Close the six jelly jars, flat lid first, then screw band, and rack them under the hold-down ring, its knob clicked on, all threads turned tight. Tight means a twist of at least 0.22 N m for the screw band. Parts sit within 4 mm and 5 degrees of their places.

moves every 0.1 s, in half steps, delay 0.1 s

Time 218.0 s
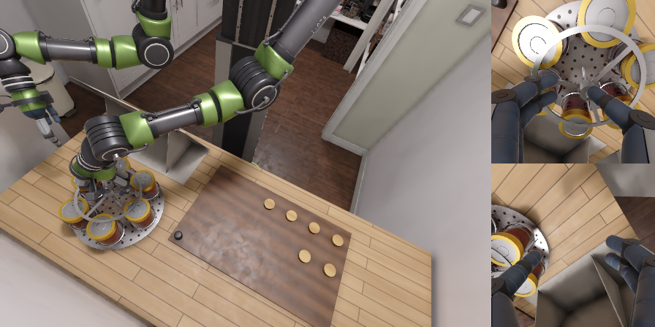C556 R379653365500600500451500587078t500452646i512547647m488547647e448606417 L435659320503600501401503484036t500526645i512474646m488474646e527595368

L654530435499496502500
L651546436499498502500
L637566443499498502500
L618590451499498502500
L588598465499496502500
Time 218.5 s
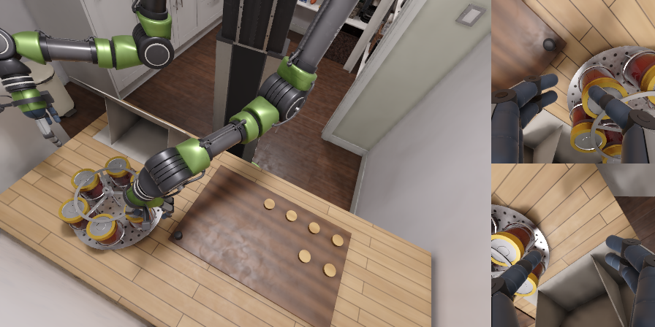C556 R379653365500600500451500587078t500452646i512547647m488547647e448606417 L465667307501600501402501482036t500527646i512474646m488474646e544602370

L555592479
L527566491498498501500
L511538497
hold
hold
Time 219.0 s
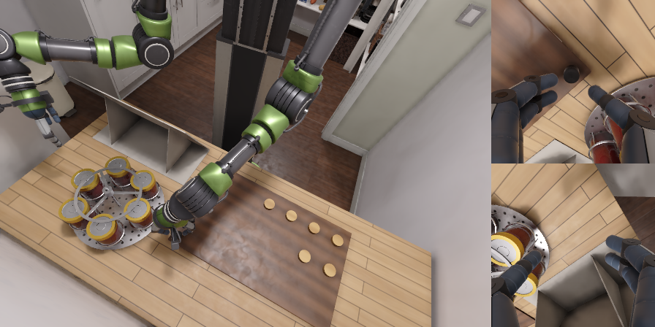C556 R379653365500600500451500587078t500452646i512547647m488547647e448606417 L474683303500600500402500480036t500527646i512474646m488474646e546602369

hold
L501514502
L502528501
L502542501
L502546501
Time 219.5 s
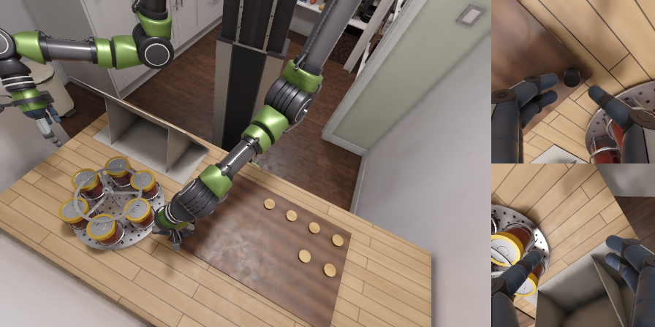C556 R379653365500600500451500587078t500452646i512547647m488547647e448606417 L474687303500600500402500481036t500527646i512474646m488474646e545601368

L504546501
L503540503
L504526501
hold
hold
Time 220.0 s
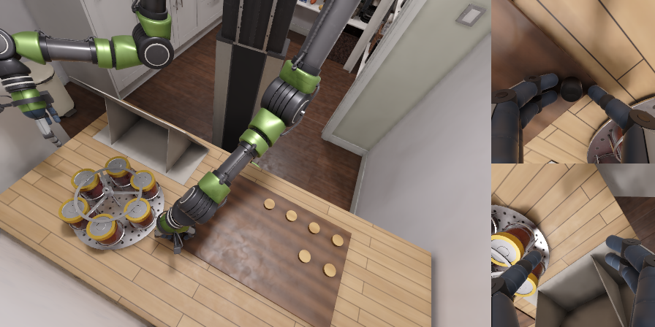C556 R379653365500600500451500587078t500452646i512547647m488547647e448606417 L474694303500600500402500480036t500527646i512474646m488474646e542600365

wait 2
Lt500491500i500508500m500508500
Lt500498499i500501500m500501500
Lt500495498i500504499m500504499
Lt500495500i500504500m500504500
Lt500497501
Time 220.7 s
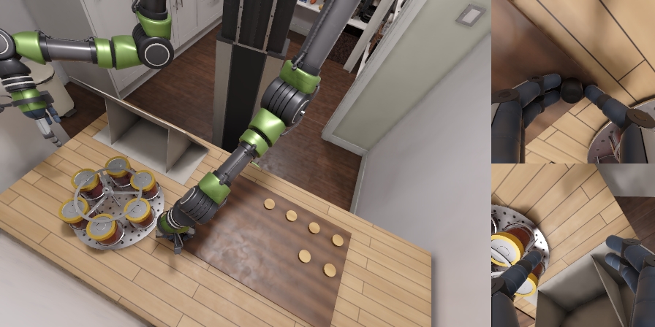C556 R379653365500600500451500587078t500452646i512547647m488547647e448606417 L474694303500600500402500480025t500521644i512479646m488479646e542600365

Lt500497501
L501498502500498500500t500497500i500504500m500504500
Lt500499500i500501500m500501500
Lt500496498i500502499m500502499
L502498501t500494498i500504499m500504499
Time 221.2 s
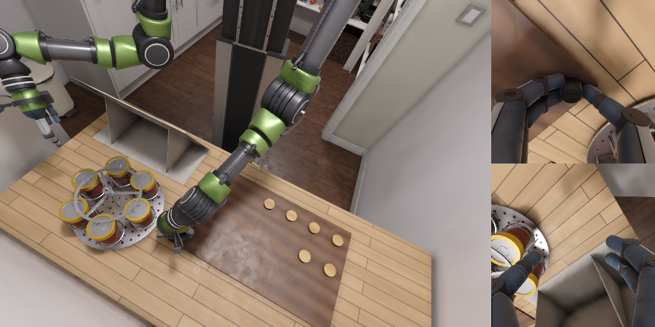C556 R379653365500600500451500587078t500452646i512547647m488547647e448606417 L474694303500600500402500480020t500519646i512481647m488482647e542600365

L502494501t500494498
L502486501500502500500i500505499m500505499
L502468501
L501446502
L499412504i500505498
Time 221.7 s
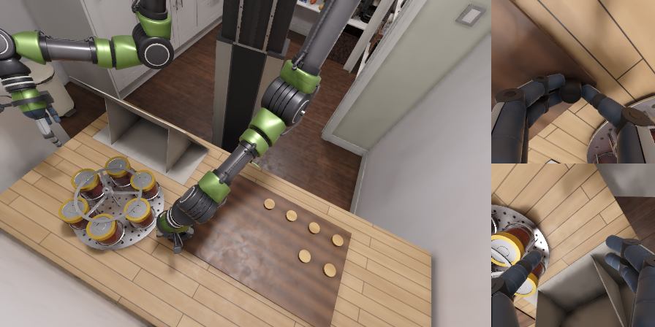C556 R379653365500600500451500587078t500452646i512547647m488547647e448606417 L474690303500600500402500481018t500517645i512482647m488482646e544601367

L494380507
L482360512
L466356520501500498500
L437374535
L411400549
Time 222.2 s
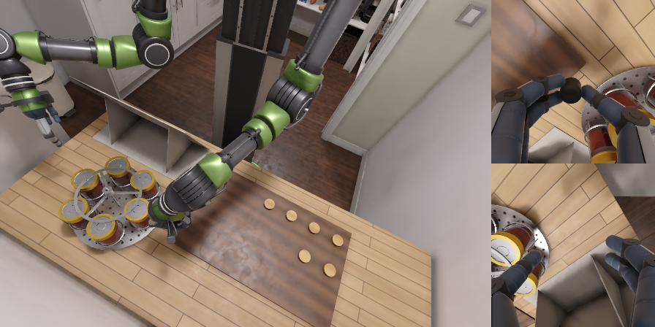C556 R379653365500600500451500587078t500452646i512547647m488547647e448606417 L470667305500600499402500481018t500517645i512482646m488482646e546603372

L387438561501500496500
L374468570
L365488574
L364496576
L364498576502500501500
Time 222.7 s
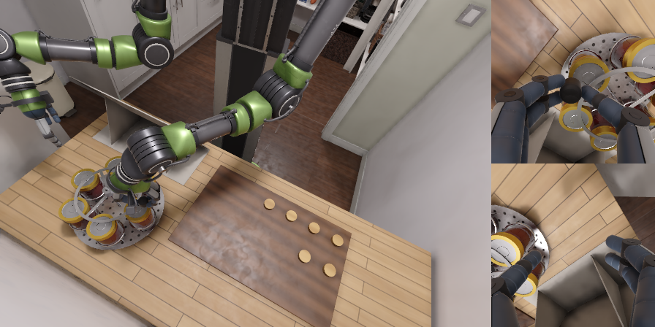C556 R379653365500600500451500587078t500452646i512547647m488547647e448606417 L446657317503600500402503481018t500517645i512482646m488482646e532598370

L371498574
L391496562500500500500
L419496547500500500500
L453496529
hold
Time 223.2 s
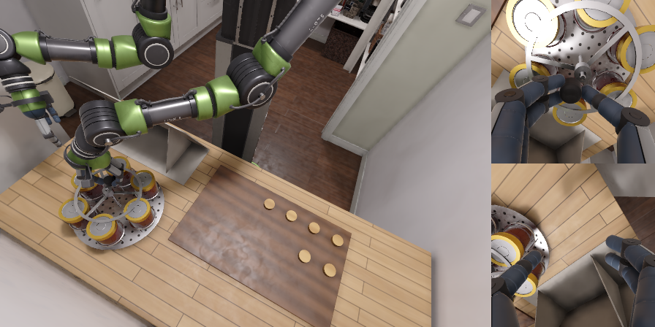C556 R379653365500600500451500587078t500452646i512547647m488547647e448606417 L423657330504600500402504481018t500517645i512482646m488482646e516589370

hold
hold
hold
hold
L505504487
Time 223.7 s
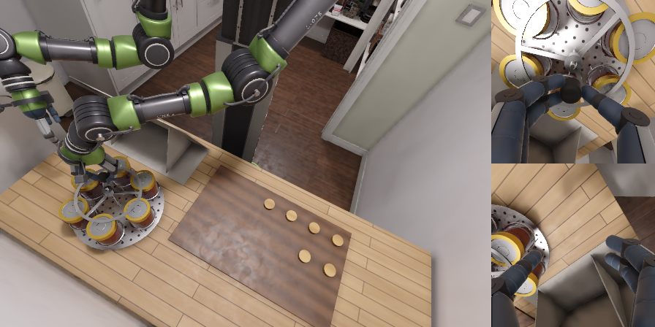C556 R379653365500600500451500587078t500452646i512547647m488547647e448606417 L421656331503600501402504481018t500517645i512482646m488482646e515589370

L509508473
L511514468
L510516471
L508520484
L504520493
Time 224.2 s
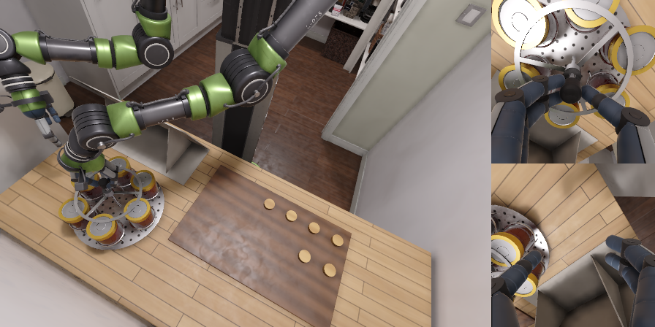C556 R379653365500600500451500587078t500452646i512547647m488547647e448606417 L422659326504600501402504481018t500517645i512482646m488482646e514588367

L504514499
hold
hold
hold
Lt500489496i500510497m500510496
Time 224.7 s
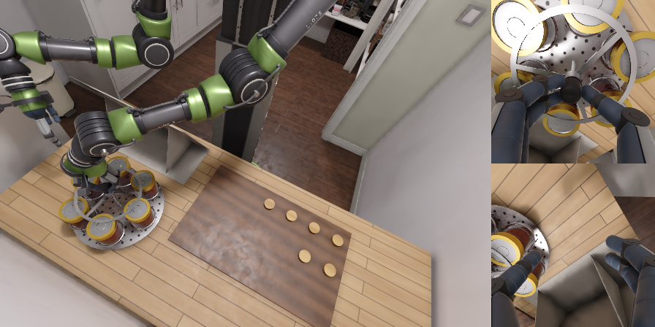C556 R379653365500600500451500587078t500452646i512547647m488547647e448606417 L423661326503600501402504481018t500517645i512482646m488482646e514587367

L501498502t500480491i500517494m500517493
Lt500475487i500521491m500520491
Lt500476488
hold
hold
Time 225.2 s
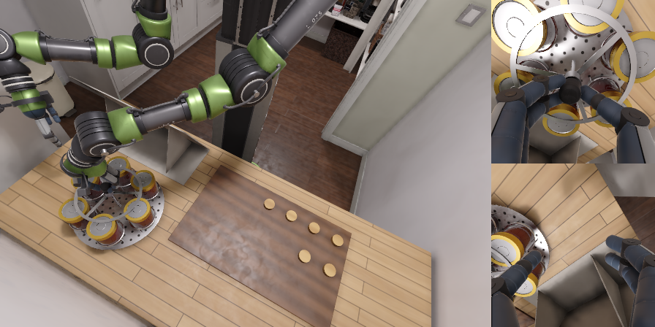C556 R379653365500600500451500587078t500452646i512547647m488547647e448606417 L423662326504600501402504481015t500515644i512483646m488484646e514587367

L502500501
L502502501
L502506501501500498500
L501510502501500496500
L501514502502500494500
L499518502502500494500
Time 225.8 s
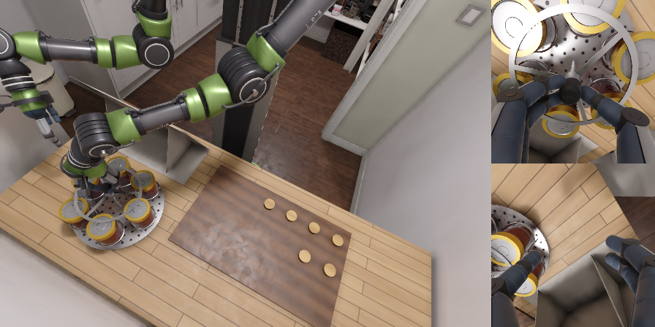C556 R379653365500600500451500587078t500452646i512547647m488547647e448606417 L422663326505600501402505481014t500515644i512483646m488484646e512586366

L499524502502500494500
L499528502502500494500t500479490i500521491m500521491
Lt500478489i500520492m500520492
L503524503
hold
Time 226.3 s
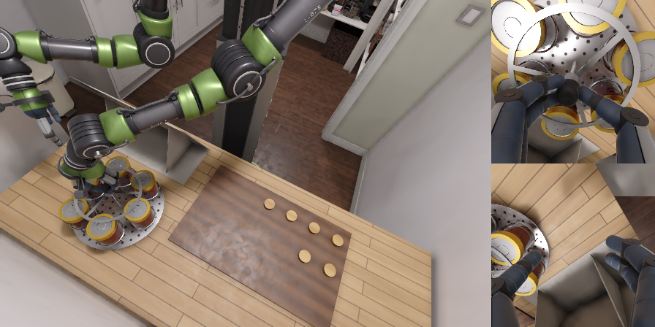C556 R379652365500600500451500587078t500452646i512547647m488547647e448606417 L422664325508600502402509481013t500512642i512481646m488481645e508582364

hold
hold
L505514503501500496500
L505506503502500492500
L505498503
L505492503
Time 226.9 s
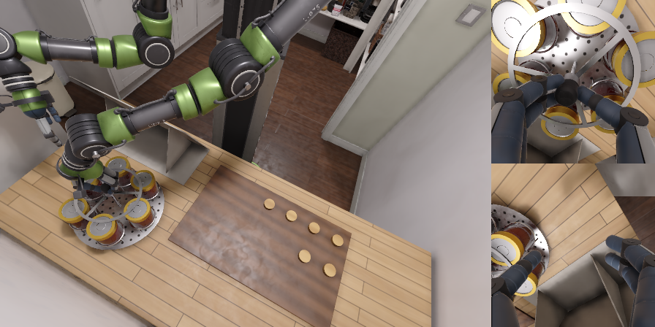C556 R379653365500600500451500587078t500452646i512547647m488547647e448606417 L422664325512599502403512481013t500511642i512481646m488481646e506580363

L505490503501500498500
hold
hold
hold
hold
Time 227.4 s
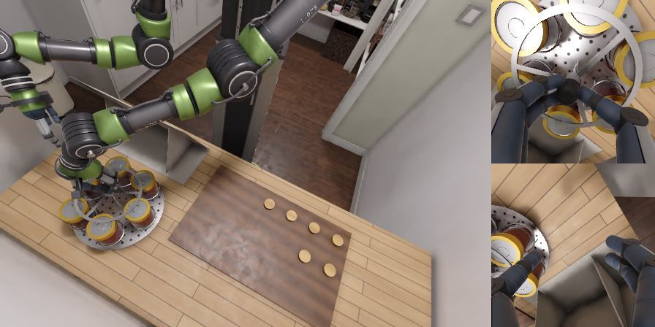C556 R379653365500600500451500587078t500452646i512547647m488547647e448606417 L422663325513599503403513481013t500512642i512482646m488481646e507581364

hold
Lt500489496i500511497m500511497
Lt500500499i500501500m500501500
Lt500501500i500499500m500499500
L503490503t500502499i500498499m500498499
L503472503t500503500i500496499m500496499
L506452502t500509501i500492500m500492500
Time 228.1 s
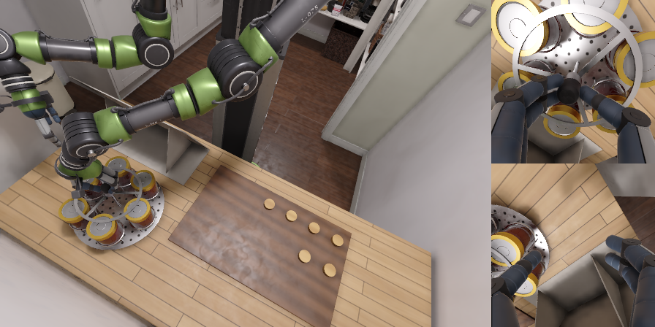C556 R379653365500600500451500587078t500452646i512547647m488547647e448606417 L422662326513599503403513481021t500516643i512479647m488478646e508581364

L523442498499500502500t500521502i500482500m500484500
L550448492t500520502i500485500
L589466482499500504500
L624480475498500506500
L648492471498500508500i500499500
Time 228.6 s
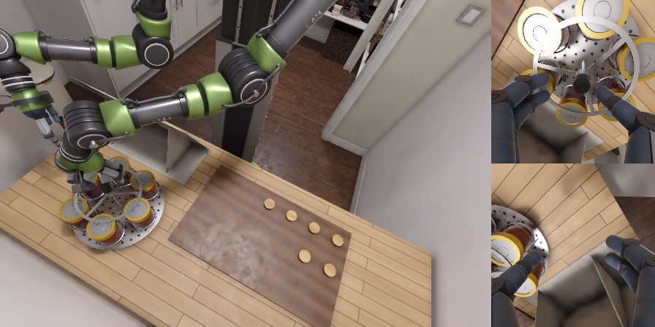C556 R379653365500600500451500587078t500452646i512547647m488547647e448606417 L433653323510599502402510481058t500538645i512462647m488463646e521592367

L657498471497500510500
L659500469497500510500
L659500469498500508500
L655500470498500508500
L644500472498500506500
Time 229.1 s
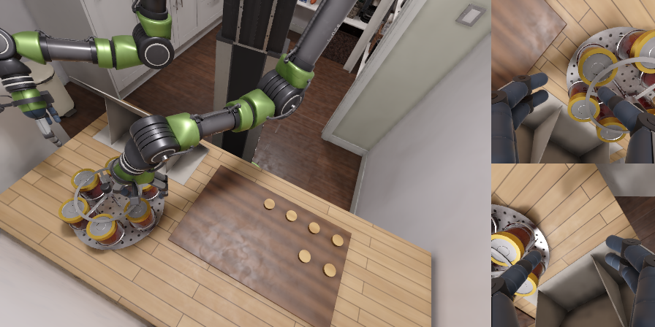C556 R379653365500600500451500587078t500452646i512547647m488547647e448606417 L461652317504600500402504481059t500538645i512462647m488462646e546603375

L618500477498500506500
L587500484
L552500491499500502500
hold
hold
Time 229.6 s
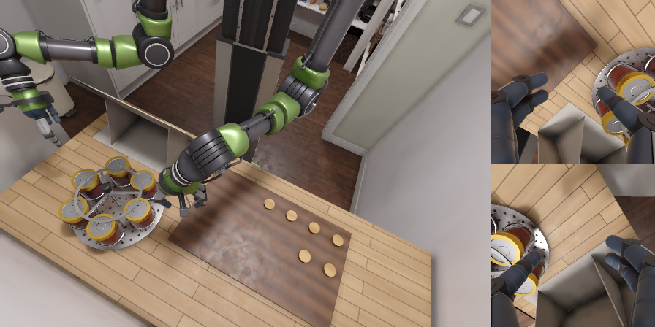C556 R379653365500600500451500587078t500452646i512547647m488547647e448606417 L481652313500600500402500481059t500538645i512462647m488462646e556606381

hold
hold
hold
hold
hold
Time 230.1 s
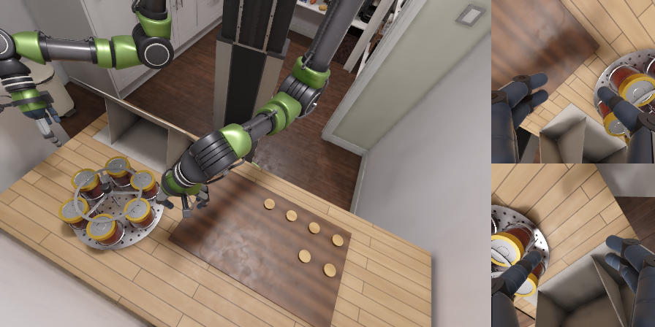C556 R379653365500600500451500587078t500452646i512547647m488547647e448606417 L481653313500600500402500481059t500538645i512462647m488462646e556606381

hold
hold
hold
hold
hold
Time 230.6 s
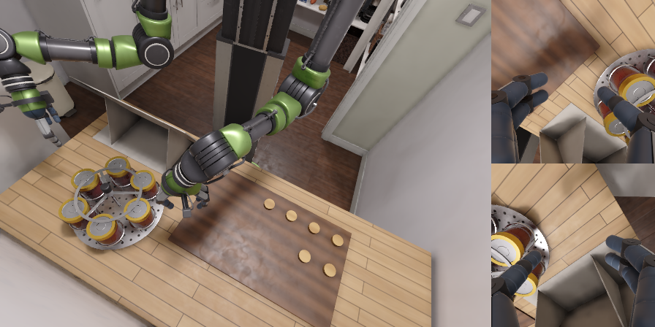C556 R379653365500600500451500587078t500452646i512547647m488547647e448606417 L481653313500600500402500481059t500538645i512462647m488462646e556606381

done
